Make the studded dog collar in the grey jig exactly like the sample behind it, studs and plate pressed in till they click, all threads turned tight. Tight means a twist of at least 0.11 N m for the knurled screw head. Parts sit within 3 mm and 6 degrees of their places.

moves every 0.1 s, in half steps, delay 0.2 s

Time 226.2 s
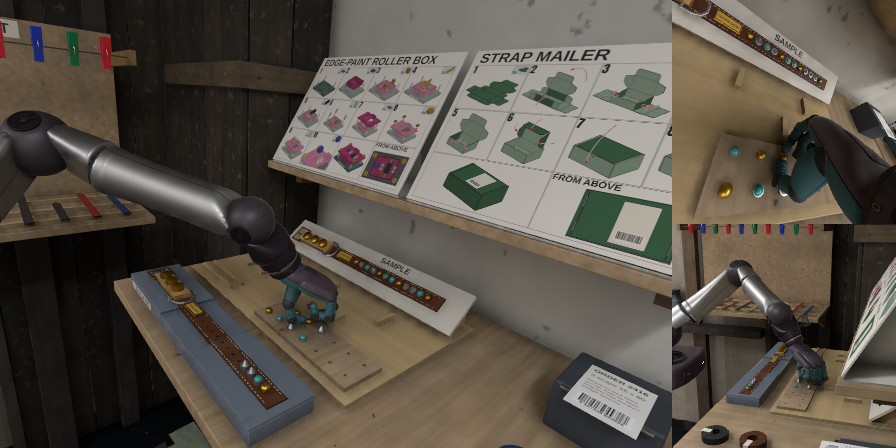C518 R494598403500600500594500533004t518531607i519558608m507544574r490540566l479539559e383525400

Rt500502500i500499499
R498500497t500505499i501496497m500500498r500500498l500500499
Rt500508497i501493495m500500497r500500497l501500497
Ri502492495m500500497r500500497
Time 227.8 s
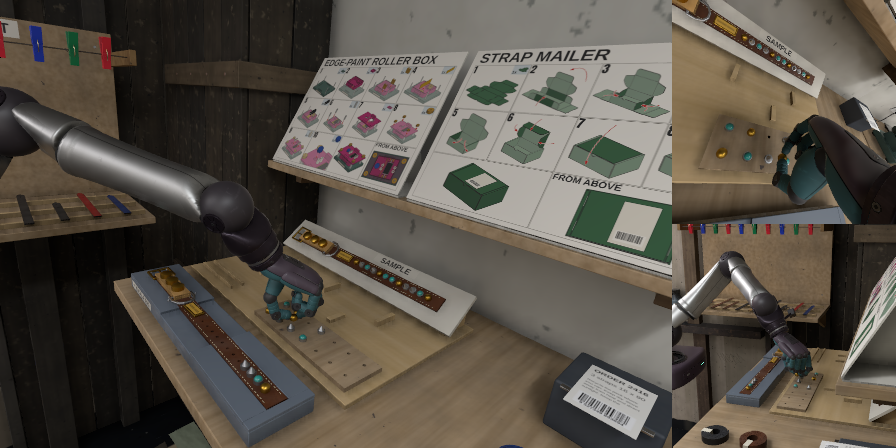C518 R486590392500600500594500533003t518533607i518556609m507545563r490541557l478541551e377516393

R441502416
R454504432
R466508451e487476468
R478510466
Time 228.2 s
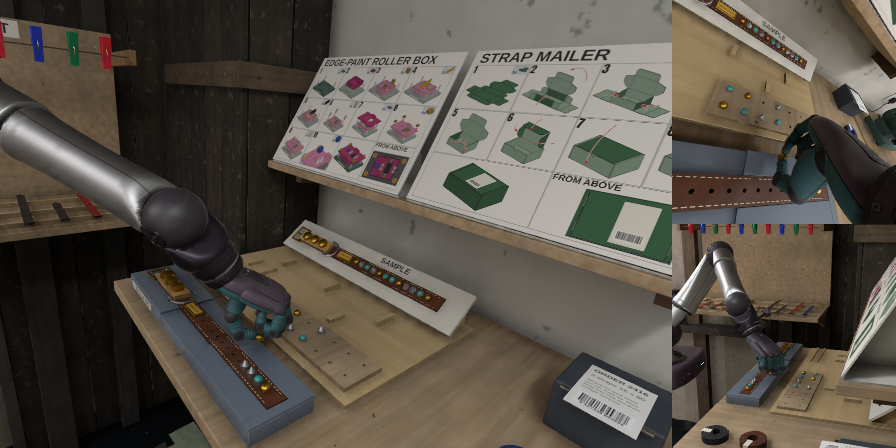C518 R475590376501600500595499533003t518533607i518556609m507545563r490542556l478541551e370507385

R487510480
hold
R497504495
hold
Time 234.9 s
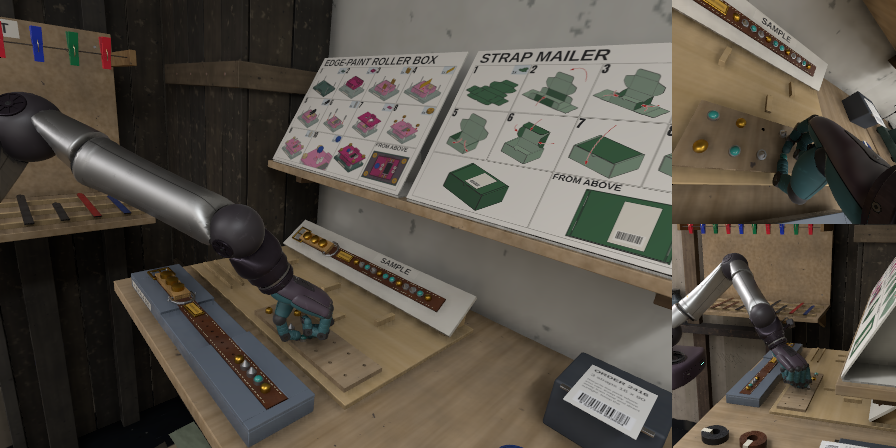C518 R492598390500600500594500533002t518533606i519558608m506544570r490540562l479540556e385518394

R493470493t500502499i501495498m500500497r500500497l501501498
R480468484i501495497m500500497r500501498l501501498
R463470472l500501498
R438478456m500501499r499501499
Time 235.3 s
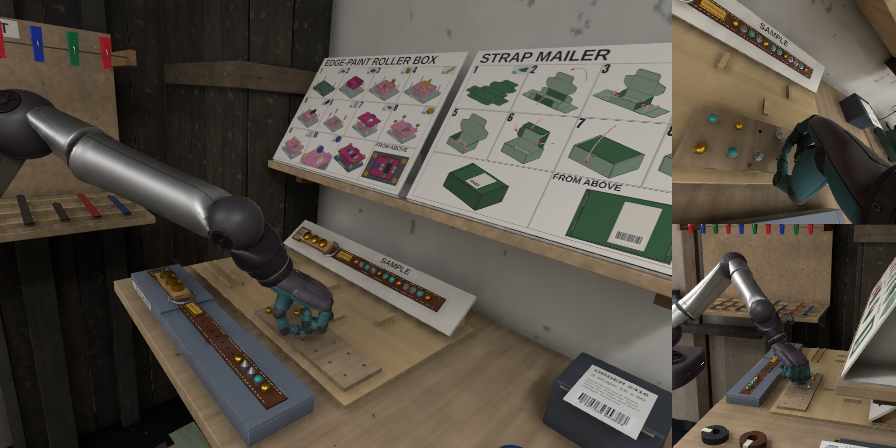C518 R491594389500600500594500533002t518533607i518557608m506544566r490540559l479540554e384517393

R418486443
R409494437
R410500439
R426504448t500504497r500501499
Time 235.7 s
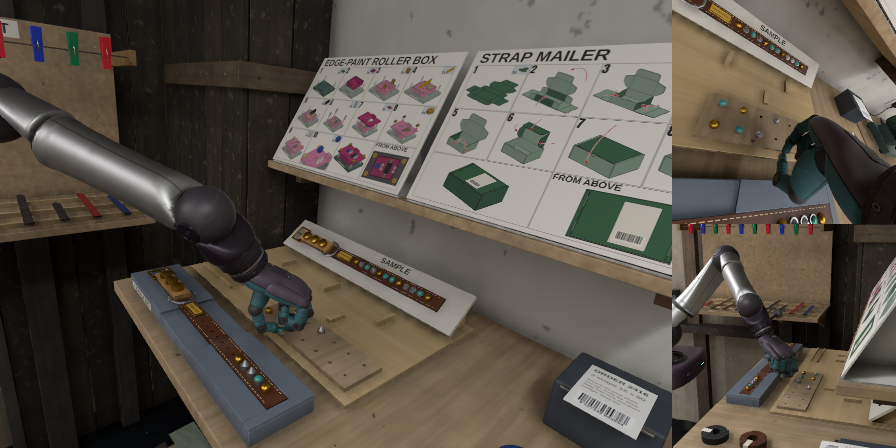C518 R481590382501600500594499533003t518533607i518557608m506545564r490541558l479541552e376512389

R442506459t500505497i501494497m500500499l500501499
R461508473t500506496i501493496r500501499
R475510480t500503498i501496498r500501499
R486510490
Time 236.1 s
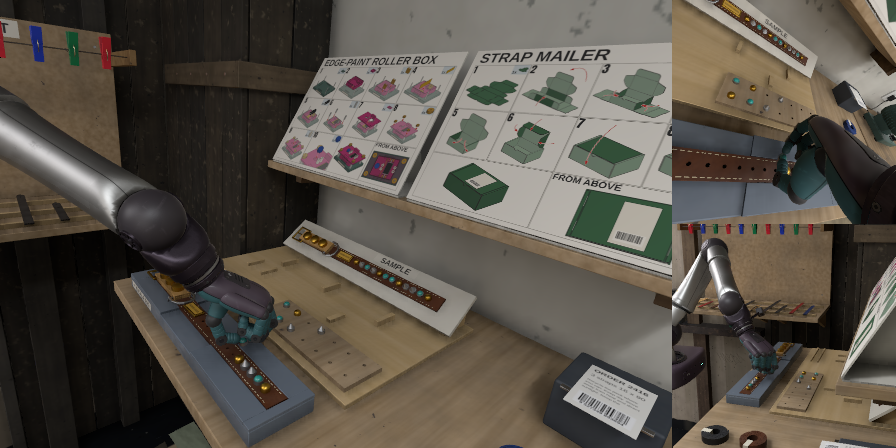C518 R469591374500600500594500533003t518533607i518557608m506545564r490542557l478541552e366505383

Re500494493
R498502497r500500501
hold
hold
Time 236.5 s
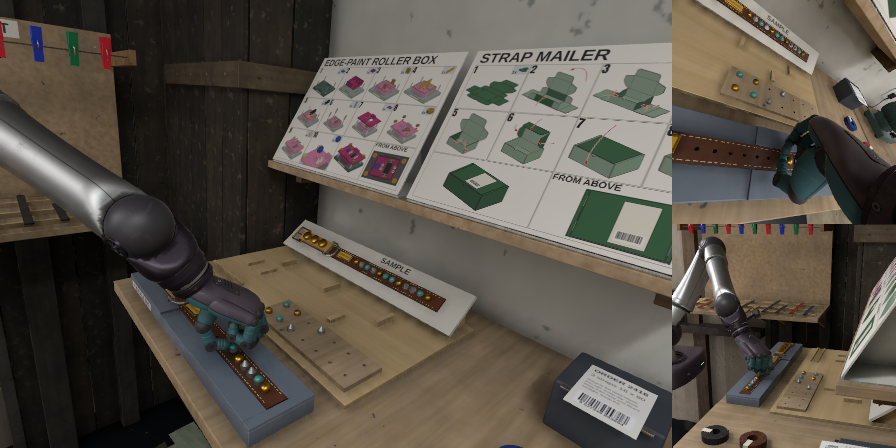C518 R467592373500600500594500533003t518533607i519557608m506545564r490543556l478542551e364504381

hold
R499500498
R499502498
R499506498
R501508497
R501508497
R501506497
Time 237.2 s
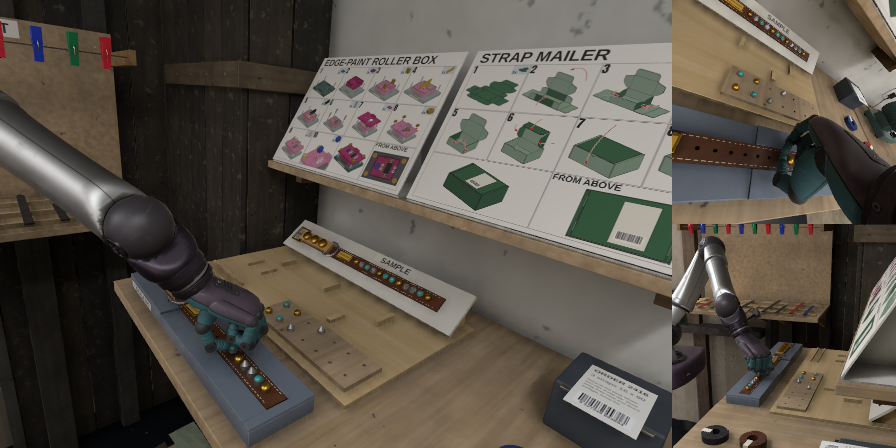C518 R467593373500600500594500533003t518533607i519557608m506545564r490543557l478542551e365504380

Rt500504497i501495497
Rt500503498i501496498r500500499
R499502498i501495498
Rt500504497i501494497
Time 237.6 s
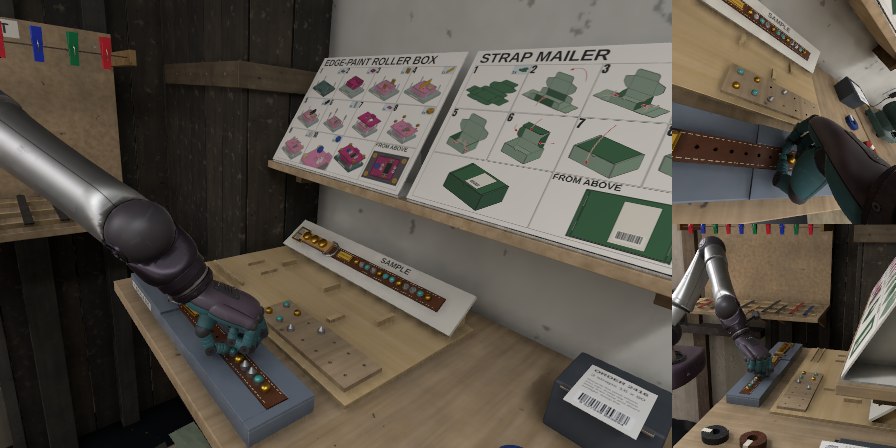C518 R467594373500600500594500533003t518533606i519557608m506545564r490543557l478542551e365504381

Rt500505497i501493496
Rt500506497
Rt501512494i502487492m500500501
R499504498t502520487i504480485r500500501l501499501
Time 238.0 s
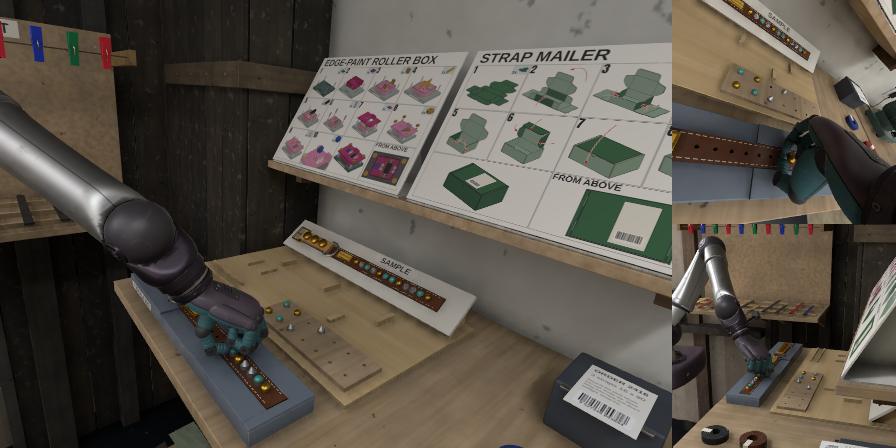C518 R467594373500600500594500533003t518534606i519558608m506545564r490542557l478542551e365504381

R499508498t503524484i505477482
R499514498t503525483i506475481m500500499r500500499
R498520497r500501499l500501499
R498524497
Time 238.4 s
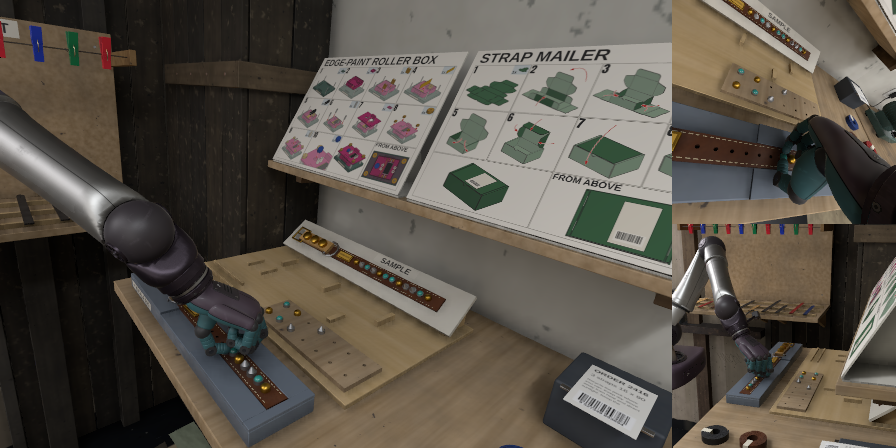C518 R467594373500600500594500533002t518534606i518558608m506545564r490542557l479541552e365504380

R498526497t504525483i506475481
hold
hold
hold
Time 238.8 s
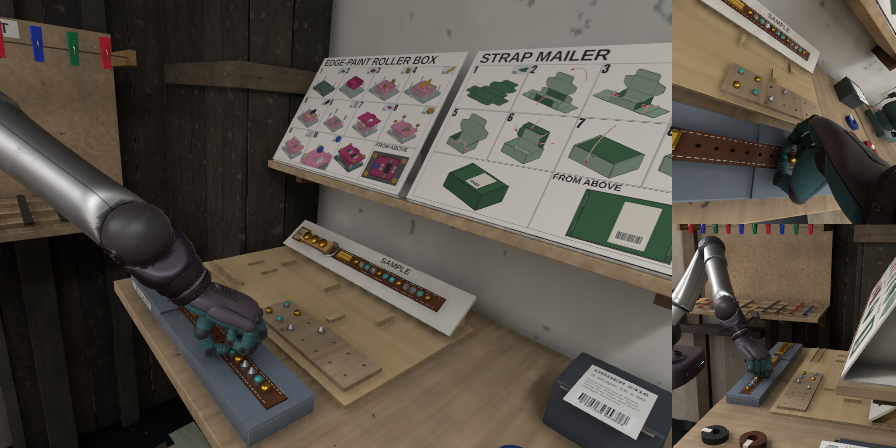C518 R466595373501600501595499533002t518534606i518558608m506545563r490543556l478542551e366503380

R500512500t502520489i504480487r500500499
R502502499t500507497i501492497r500500499
R503498501t500499500i500501500r500500501
R503496501t500496501i500503500r500500501
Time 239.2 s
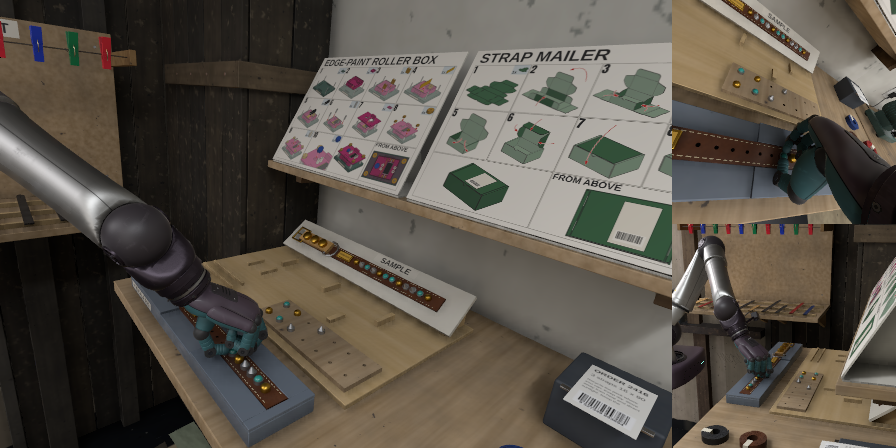C518 R466595372501600501595499533002t518534605i519559608m506545563r490543556l478542551e366503380

R504486502t500494501i499506500
R505476508t500495500i499506500m500499505r500499502l500498504
R511474524t500498500m500500506r500497504l500499503
R519478545m500500506r500499503l501498505
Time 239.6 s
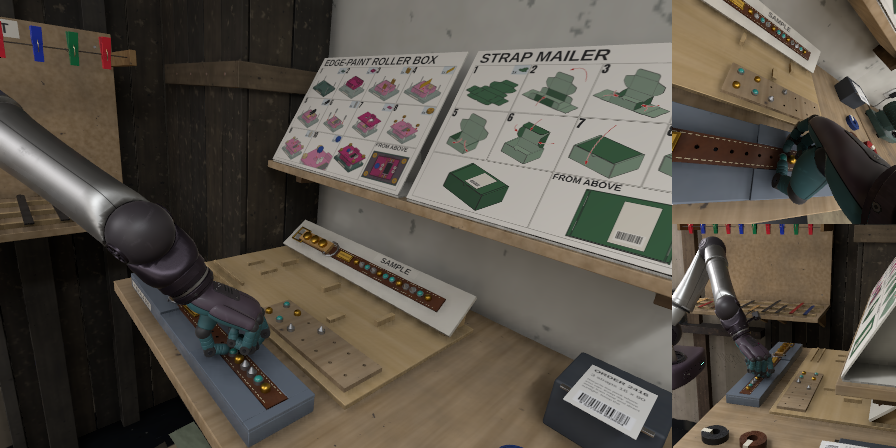C518 R467594373500600500595500533008t518530606i518561608m506545563r490543557l478542551e365504381

R532486572m500500506r500500502l500500503
R541494593r500500502l500500503
R547498606l500500502e519548555
R546500608m500500501r500500502e522550552
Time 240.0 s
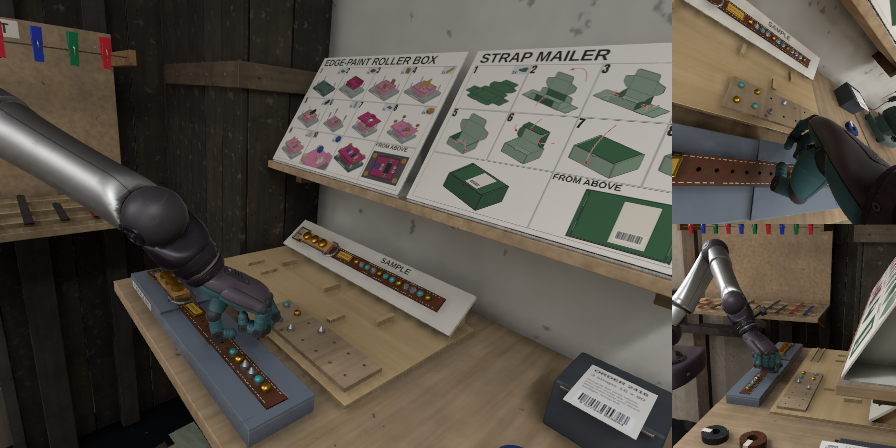C518 R470590380500600500594500533011t518528606i517565608m506544571r490541561l478540556e365507385

R539506594m500500501r500500502l500500501e521544544
R531514570l500500501
R518522543r500500502
R511524521
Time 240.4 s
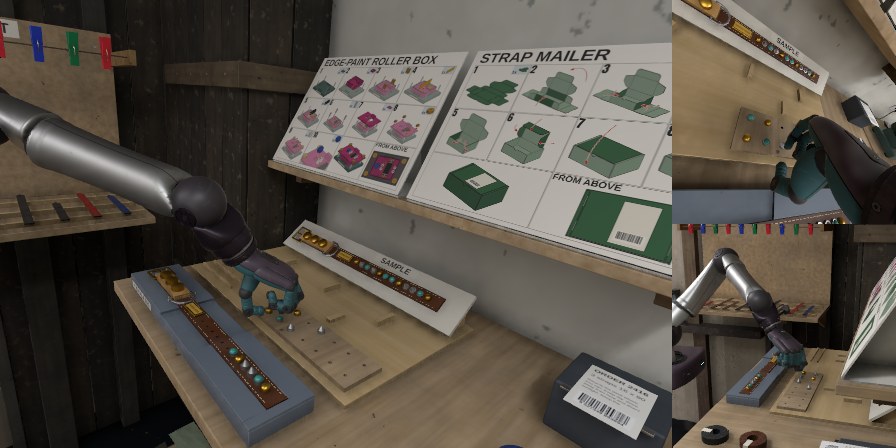C518 R477590397500600499594500533011t518528606i517565608m506544574r490541563l478540558e368515394

R504518507502502499500
R501508502r500499501l501499501
hold
hold
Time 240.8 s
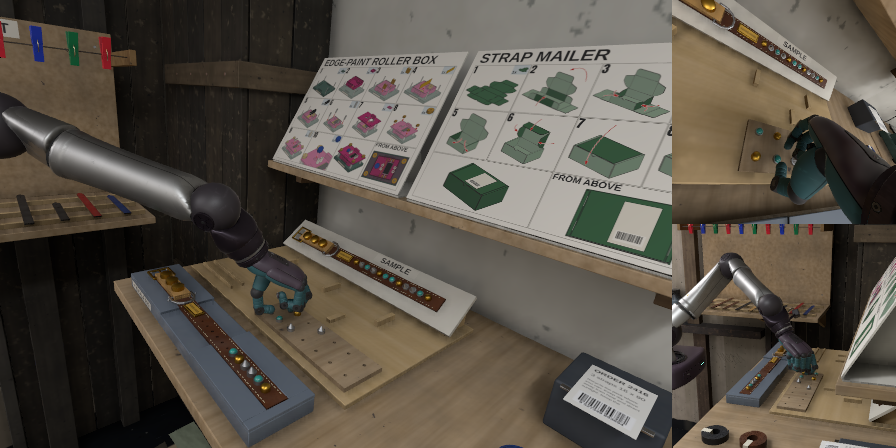C518 R480594403500600500595500533011t518528606i517565608m506544574r490541565l478540559e370519397

hold
R501508497
R501516497
R501520497
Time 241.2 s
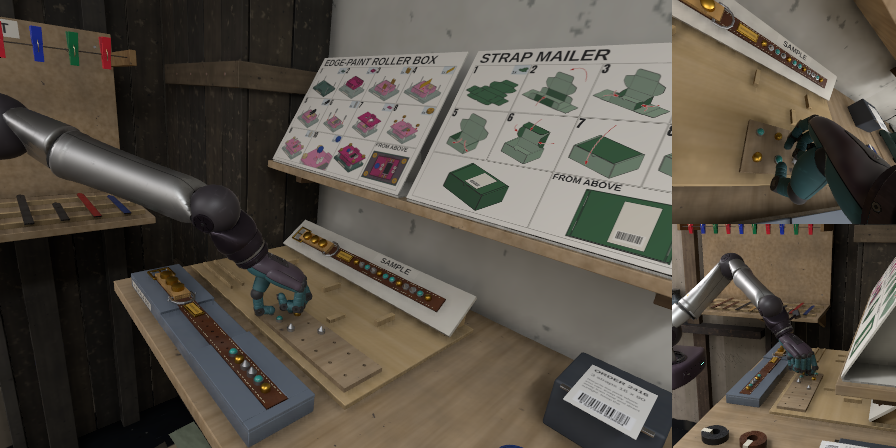C518 R480594403500600500595500532011t518528606i517565608m506544574r490540566l479539560e370519397

R501516497
hold
hold
hold
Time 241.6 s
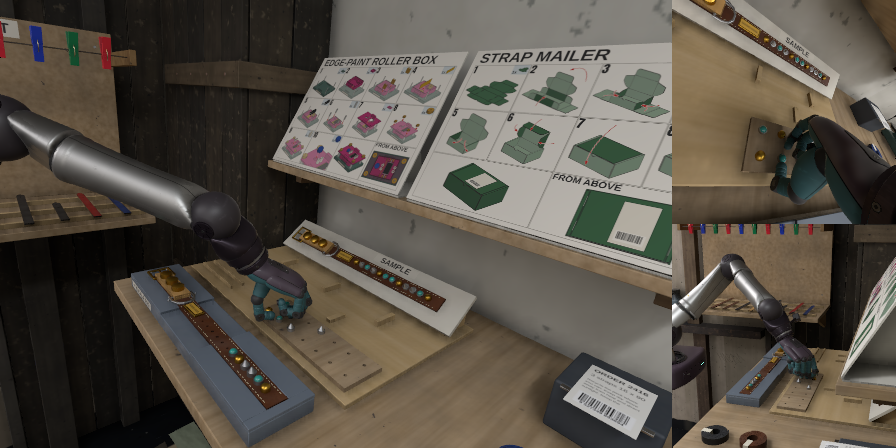C518 R480597403500600500595500532011t518528606i517565608m506544574r490540566l479539560e371520398

Rt500505500i501495500
hold
Ri501495500
Ri500495500
Rt499497500i500495500
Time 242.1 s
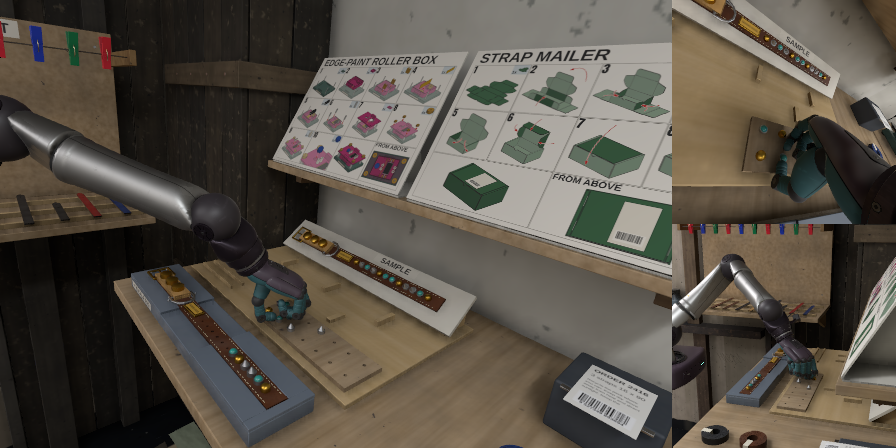C518 R480598403500600500595500532006t518532606i518562608m506544574r490540566l479539560e371520398

Ri500495500
R499500498t500500499i500499499
Rt501505499i501497498m500500498r500500499l500501498
Rm500500497r500500497l500500498
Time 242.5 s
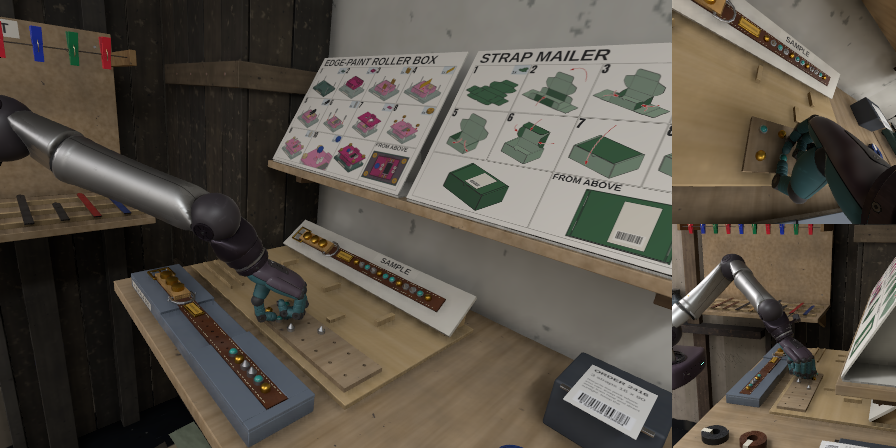C518 R480598403500600500595500532005t517530606i518556608m506544574r490540566l479539560e371520398

R501492497m500500497l500500497
R501486497t500504498i500495497m500500497r500500497
R500476496t500506497i501494497m500500497r500500497l500501498
R495470489i501493497m500500497l501501498
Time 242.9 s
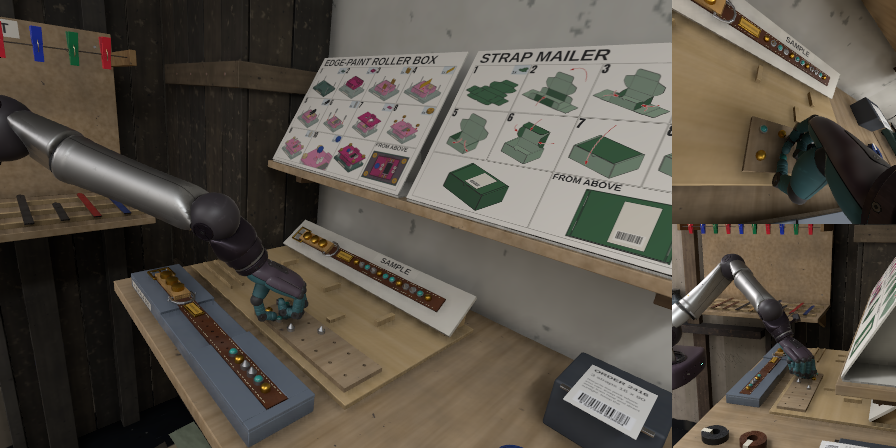C518 R480597403500600500595500532003t518533607i519557608m506544571r491540563l479539558e371520398

R486466475t500507496i501492496m500500497r499501498l501501498
R475468457
R460478431t500508495i502491495m500500497r500501498l500500498
R447488410
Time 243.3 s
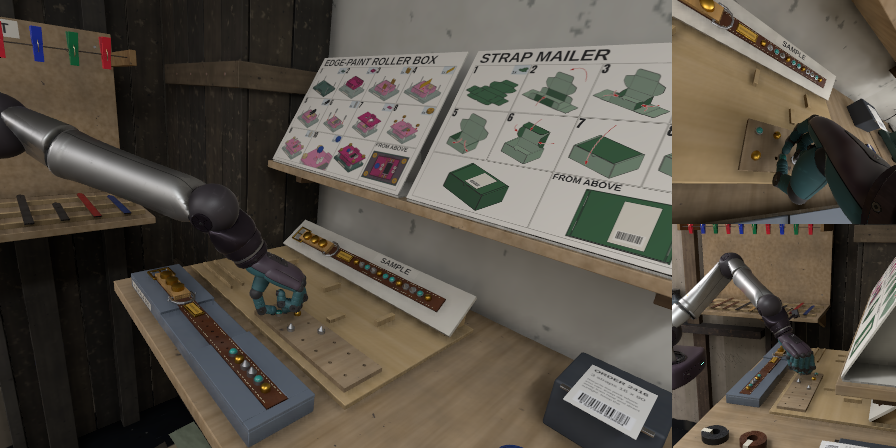C518 R479593402500600500595500532002t518533607i518557608m506544567r490540560l479540555e369518397

R442496399t500509495m500501498r500501498l500500498e468446440
R443500404
R452502419
R463506438m500500499r500501498l500501499
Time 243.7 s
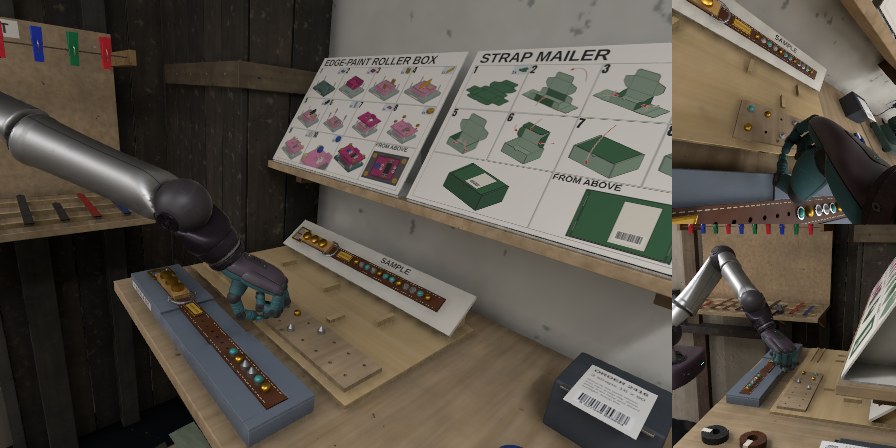C518 R472590389501600500595499532003t518533607i519557608m506544564r490541558l479540553e364511390

R475510457
R483512470
hold
R496504491
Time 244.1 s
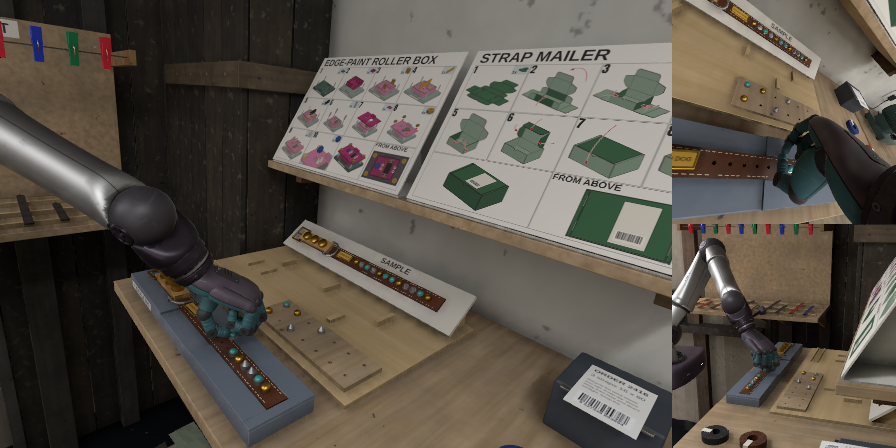C518 R465591378501600500595499532003t517533607i519557608m506545563r490542556l478541551e360505382

hold
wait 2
R499502498
hold
R501506497
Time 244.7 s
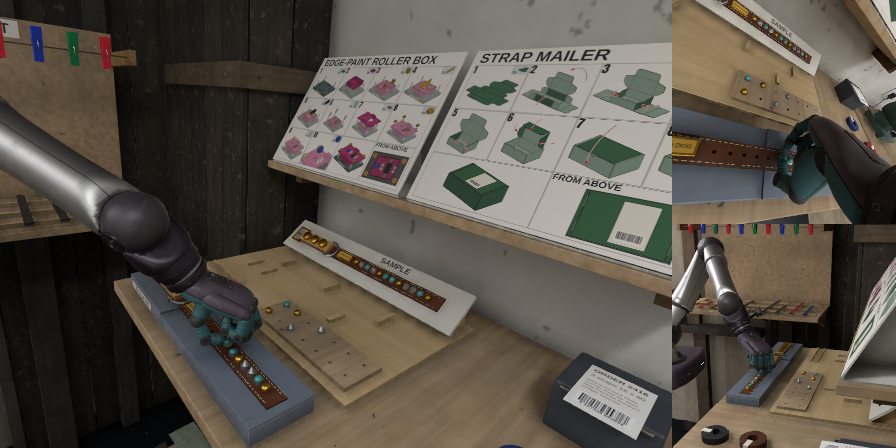C518 R464592376500600500595500532003t517533607i519557608m506545563r490542556l478541551e360504381

R501506497
R501508497
R499508498
hold
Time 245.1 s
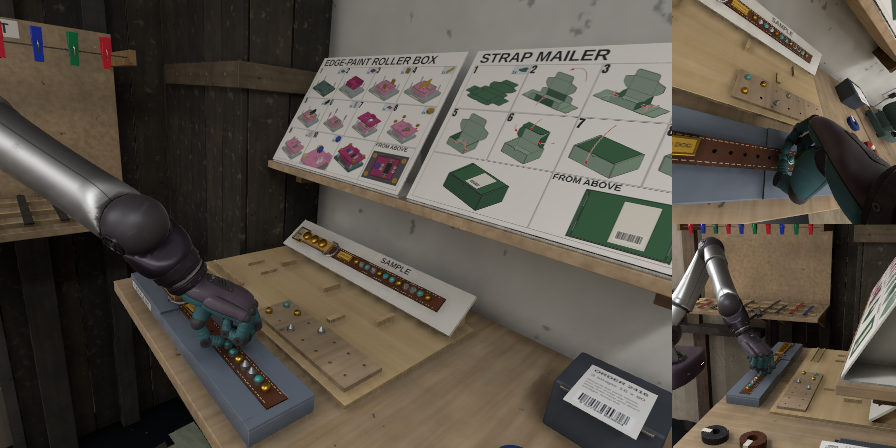C518 R464593376500600500595500532003t517533607i519557608m506545563r490542556l478541551e361504381

hold
hold
R499504498t502515491i503485490m500500501r499500501
R499508498t503522486i504479485l500500501
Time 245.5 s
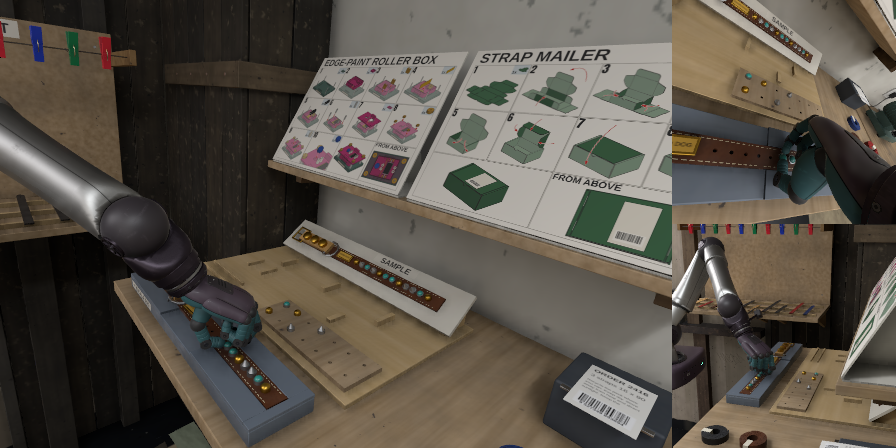C518 R464594376500600500595500532003t517533607i519557608m506545563r490542556l478541551e361504381

R499512498
R498518497t503523485i505478484
R496524498t503524484
R496528498i505477483
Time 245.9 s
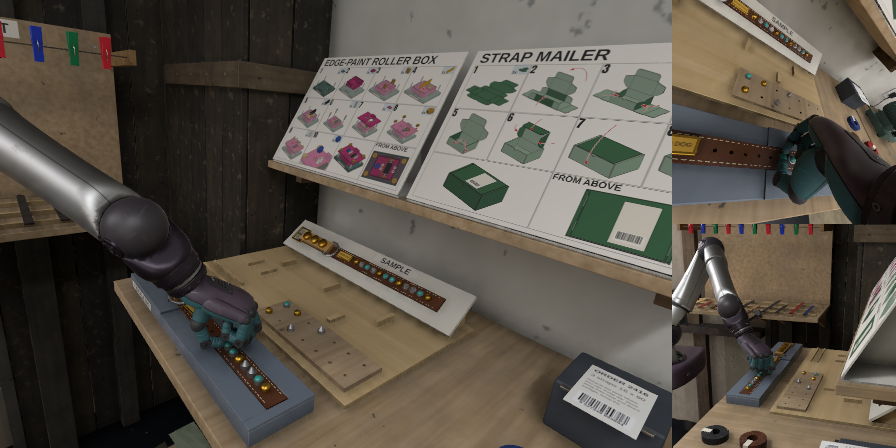C518 R464594376501600500595499532003t518533607i519557608m506545564r489542557l478541552e361504381

hold
Rt503525484i505476482m500500499r500501499l501500499
hold
hold
R499514498t501514493i502486492
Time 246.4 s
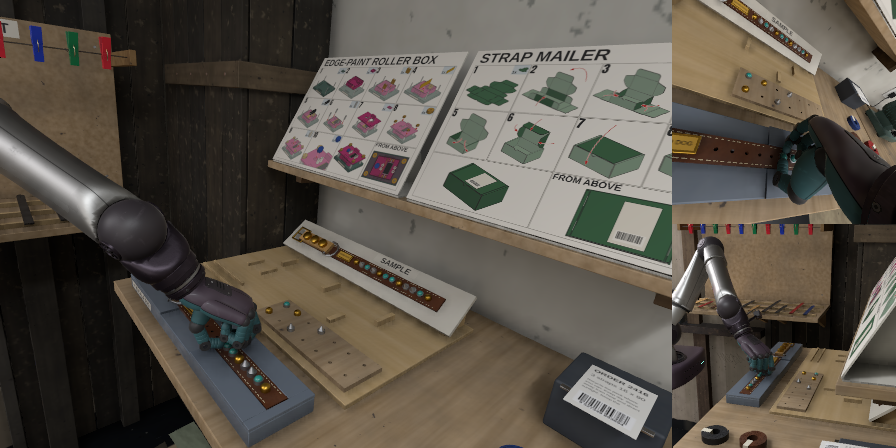C518 R463595376501600501595499532003t518534606i519558608m506545563r490543557l478541551e362504381

R502502499t500500501i500499500m500500501l500500501
R501498502t499497500i499502500
R501496502t499495501i498504501
R504486502t500494500i499508500m500499503r500498502l500500502
R506476506t500498500i499506500m500499505r500499504l501499504
